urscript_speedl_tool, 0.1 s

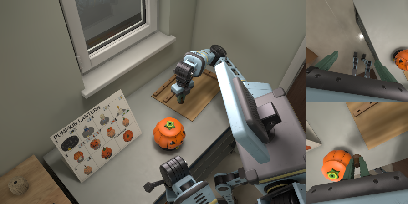R 143 1047 900, 0 100 0, 82 0 58, 15. L 61 955 352, 0 100 0, -5 0 100, 110. Base. Camera 1262, 0 77 64, 100 1 0

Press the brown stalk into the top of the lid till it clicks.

speedl(in_tool([-0.134, -0.235, -0.049, 0.00, 0.00, 0.00]), a=5) # right
rq_move(254) # right
speedl(in_tool([0.000, 0.000, 0.000, 0.00, 0.00, 0.00]), a=5) # left
rq_move(0) # left
set_base([0.000, 0.000, 0.00])
